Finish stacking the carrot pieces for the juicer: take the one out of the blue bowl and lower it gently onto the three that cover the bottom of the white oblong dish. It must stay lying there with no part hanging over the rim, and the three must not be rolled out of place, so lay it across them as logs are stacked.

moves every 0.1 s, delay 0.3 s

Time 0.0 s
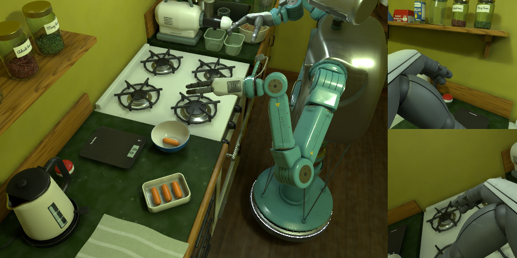C545 R546666541437546437432506573096t515488623i521606624m504606625e594639623 L507663457441555558580533550096t515512623i521394624m504394625e575706406

hold
L497505502500499499500t500494501i500506501m500506500
L493512505499497497500t500489501i500511501m500512500
L490518507498495494500t500489501i500512501m500512500
L488522507498493492500t500488500i500512500m500512500
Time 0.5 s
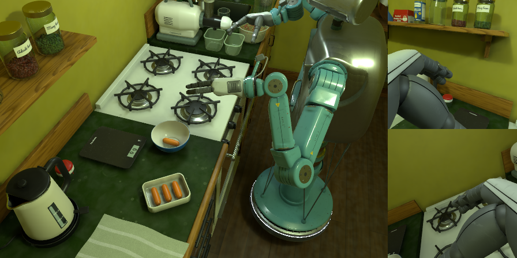C545 R546666541437546437432506573096t515488623i521606624m504606625e594639623 L507663457441555558580533551096t515512623i521395624m504394625e575706406

L486524507498492492500t500488500i500511500m500512500
L485526507498491491500t500488500i500511500m500512500
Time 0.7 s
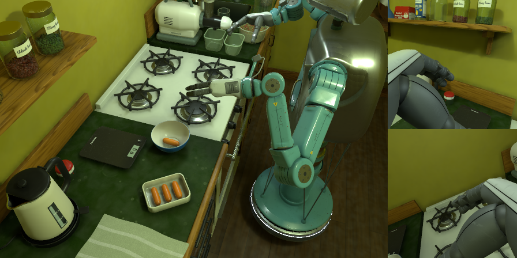C545 R546666541437546437432506573096t515488623i521606624m504606625e594639623 L505667459441559555579530553083t515502624i521405626m504404625e575704406

L485526506498490490500t500487500i500511500m500512500
L486526505498489490500t500489500i500511500m500512500
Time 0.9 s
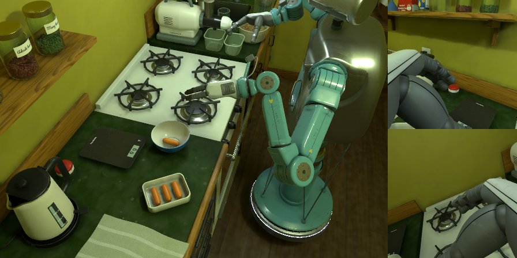C545 R546666541437546437432506573096t515488623i521606624m504606625e594639623 L503671460441562552578527556073t515498624i521410626m504409625e574703405

L487526505498488491500t500498500i500502500m500501500
L487527505498488491500t501489499i500508499m500504499
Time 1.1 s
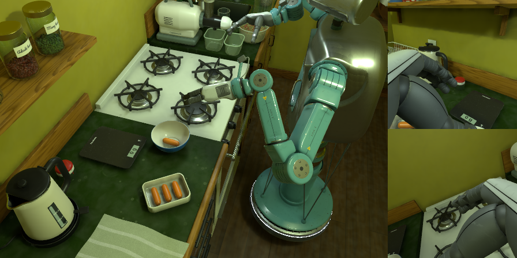C545 R546666541437546437432506573096t515488623i521606624m504606625e594639623 L500677461443567547576522561059t515490624i521417626m504416625e572699404

L489527507497488490500t500498500i500503500m500503500
L491528508497488491500t500497500
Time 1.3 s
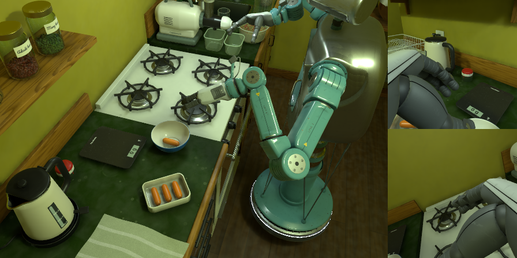C545 R546666541437546437432506573096t515488623i521606624m504606625e594639623 L496684462444573539570517569044t515483624i521424626m504424625e567694405

L492528510497488492500t500493499i500506499m500503500
L493529511497488492500t499500500i500499500m500501500e481506523
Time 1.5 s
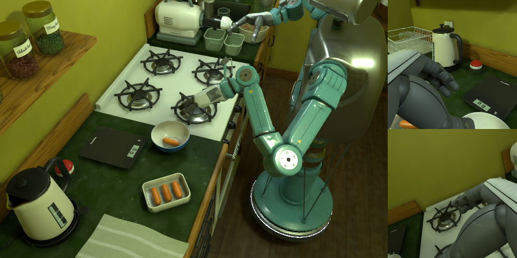C545 R546666541437546437432506573096t515488623i521606624m504606625e594639623 L494688463445576535567515573041t516480624i521426625m504423625e564694407

L493528512497488492500i500499500e480483511
L493528511497489493500e480466503
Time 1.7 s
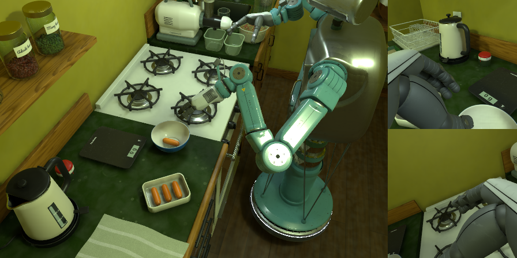C545 R546666541437546437432506573096t515488623i521606624m504606625e594639623 L492696465448581527559512580036t516479624i521428625m504427625e557699416

L495528508498489494500t500502500e482465504
L496527508498490495500e484473508
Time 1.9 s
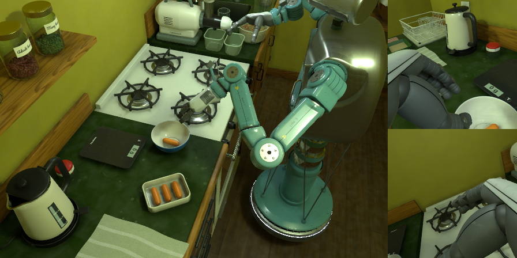C545 R546666541437546437432506573096t515488623i521606624m504606625e594639623 L491701467450584522554511583034t515477624i521429625m504427625e555699418

L496522506498492496500e487482511
L497518505498495496500e490491511
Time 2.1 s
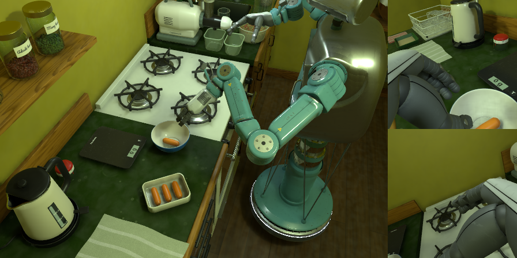C545 R546666541437546437432506573096t515488623i521606624m504606625e594639623 L489708469452587515546510588037t515479624i521427625m504427625e549689420

L498513504499497497500e494496507
hold
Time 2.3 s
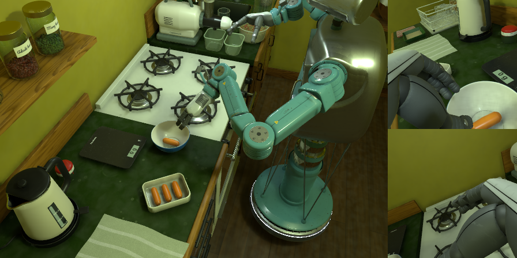C545 R546666541437546437432506573096t515488623i521606624m504606625e594639623 L489713470454588510540511591038t515480624i521427625m504427625e546685422

hold
hold
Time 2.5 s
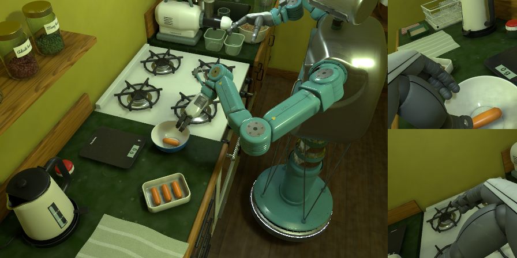C545 R546666541437546437432506573096t515488623i521606624m504606625e594639623 L488716471456589508538511592038t515480624i521427625m504427625e545684424

L496506499500500500500
L492512499
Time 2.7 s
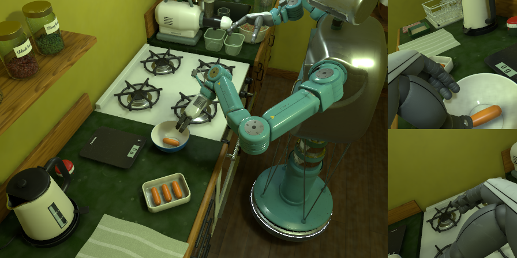C545 R546666541437546437432506573096t515488623i521606624m504606625e594639623 L488716471456589508537510592038t515480624i521427625m504427625e545684424

L489517498
L487520498
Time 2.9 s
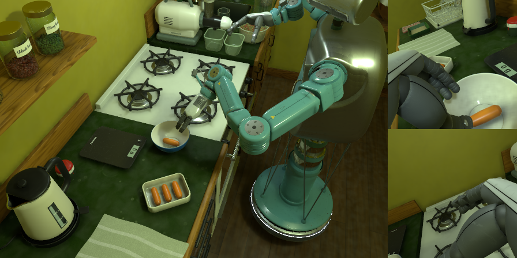C545 R546666541437546437432506573096t515488623i521606624m504606625e594639623 L488716471456589508538510592038t515480624i521427625m504427625e545684424

L486523498500499500500
L486525498
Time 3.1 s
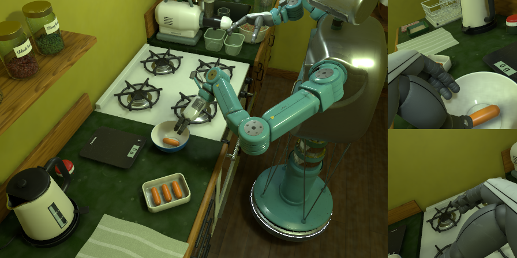C545 R546666541437546437432506573096t515488623i521606624m504606625e594639623 L486719471456589508537510592038t515480624i521427625m504427625e545685424

L488525498
L490523498
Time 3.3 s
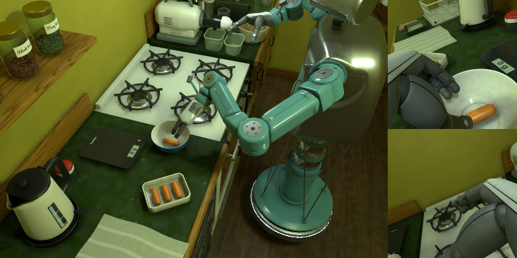C545 R546666541437546437432506573096t515488623i521606624m504606625e594639623 L483724470456589508537510592038t515480624i521427625m504427625e545686425

L492520499
L494517500e499503503
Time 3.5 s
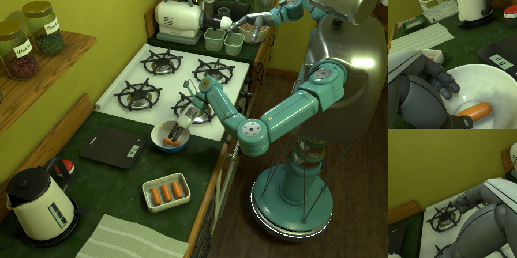C545 R546666541437546437432506573096t515488623i521606624m504606625e594639623 L479731470456590507537510592038t515480624i521427625m504427625e545689426

L497512501
L498508500
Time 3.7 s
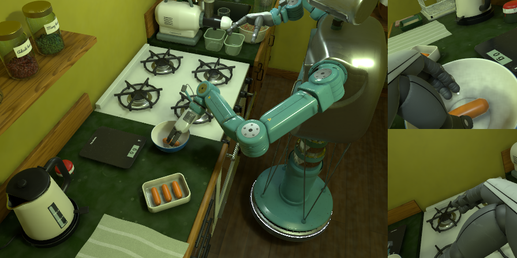C545 R546666541437546437432506573096t515488623i521606624m504606625e594639623 L478735470456590507537510592038t515480624i521427625m504427625e545691427

L499505500
hold
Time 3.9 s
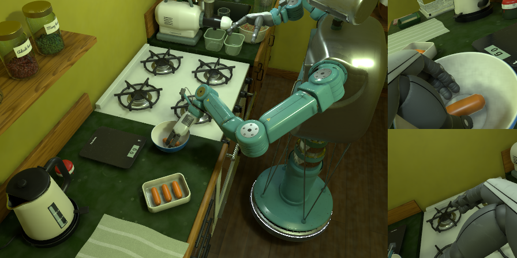C545 R546666541437546437432506573096t515488623i521606624m504606625e594639623 L477738470456590507537510592038t515480624i521427625m504427625e544691428

hold
Lt500498500i500503500m500503500
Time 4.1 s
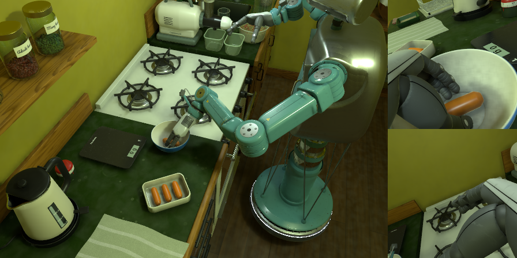C545 R546666541437546437432506573096t515488623i521606624m504606625e594639623 L477739470456590507537510592038t515480624i521427625m504427625e544691428

Lt500495500i500505500m500505500
Lm500505500
Lt500496500i500505500m500505500
Lt500496500i500505500m500505500
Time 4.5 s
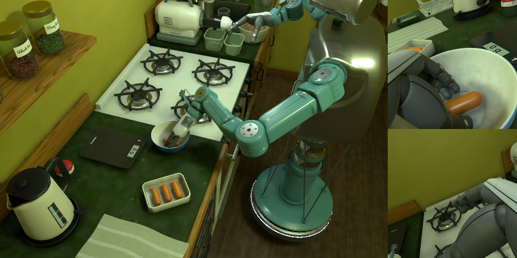C545 R546666541437546437432506573096t515488623i521606624m504606625e594639623 L477739470456589507537510592036t515479624i521428625m504428625e544692428

Li500505500m500505500
Lt500496500i500505500m500505500
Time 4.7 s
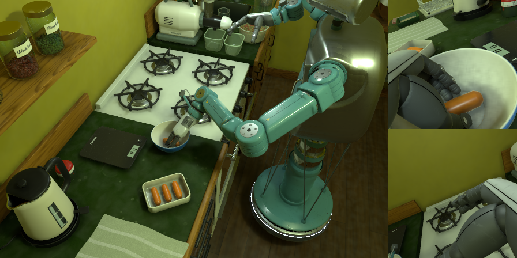C545 R546666541437546437432506573096t515488623i521606624m504606625e594639623 L477739470456589507537510592029t515475624i521432625m504432625e544692428

Lt500496500i500505500m500505500
Lt500501500i500505500m500500499
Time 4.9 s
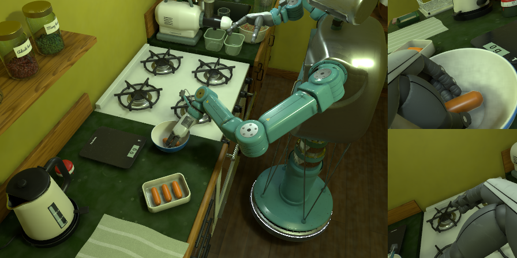C545 R546666541437546437432506573096t515488623i521606624m504606625e594639623 L477739470456589507537510592024t515474624i521435625m504435625e544692428

Lt500496499i500502499m500501499
Lt501491498i500504498m500502499
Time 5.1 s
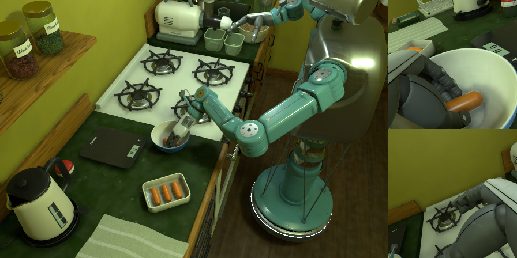C545 R546666541437546437432506573096t515488623i521606624m504606625e594639623 L477739470456589507537510592021t515473624i521437626m504437626e544692428

Lt501488497i500504498m500503499
Lt501491498i500504499
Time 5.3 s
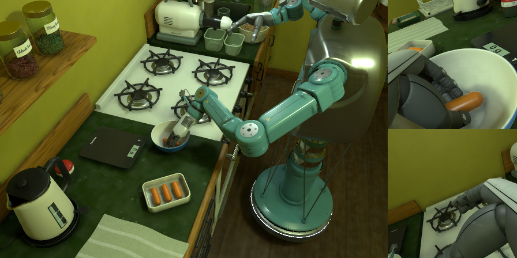C545 R546666541437546437432506573096t515488623i521606624m504606625e594639623 L477739470456589507537510592020t515473625i521438626m504438626e544692428

Li499505499m500504499
Lt500492498
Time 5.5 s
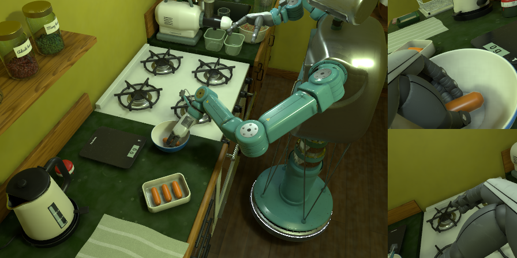C545 R546666541437546437432506573096t515488623i521606624m504606625e594639623 L477739470456589507537510592019t515472624i521438625m504437625e544692428

hold
hold
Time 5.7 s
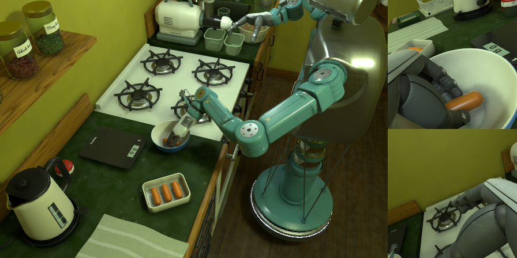C545 R546666541437546437432506573096t515488623i521606624m504606625e594639623 L477739470456589507537510592019t516472624i521438625m504437625e544692428

L500494500
L500486499
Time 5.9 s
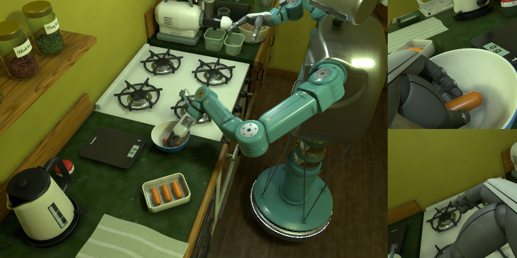C545 R546666541437546437432506573096t515488623i521606624m504606625e594639623 L477739470456589507537510592019t516472624i521438626m504437625e544692428

L500478497
L500473495
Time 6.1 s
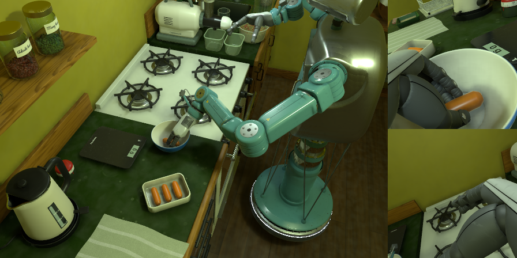C545 R546666541437546437432506573096t515488623i521606624m504606625e594639623 L477739470456589507537510592019t515472624i521438626m504437625e544692428

L501467490500497500500
L501465483501493500500
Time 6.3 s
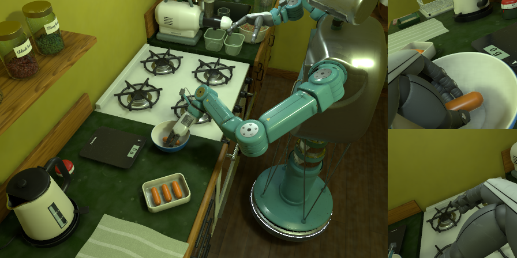C545 R546666541437546437432506573096t515488623i521606624m504606625e594639623 L477735469456589507537510592019t515472624i521438626m504437625e544690427

L502469472502488500500
L502475463502484501500e505486487
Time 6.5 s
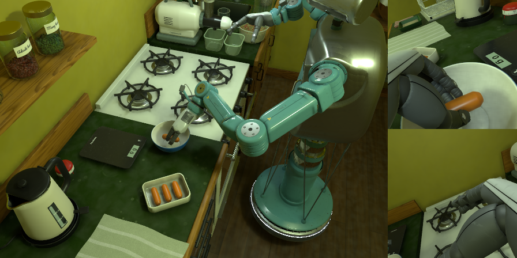C545 R546666541437546437432506573096t515488623i521606624m504606625e594639623 L477729468456589507536510593019t515472624i521438626m504437625e544687426

L502483459502482501500
L502491459502482500500
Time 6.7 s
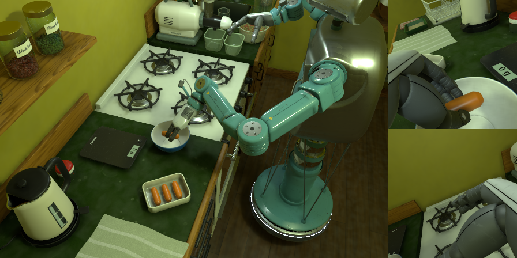C545 R546666541437545437432506573096t515488623i521606624m504606625e594639623 L477723465456589506532510594019t515472624i521438626m504437625e545686425

L502497459502482500500
L502500459501482501500
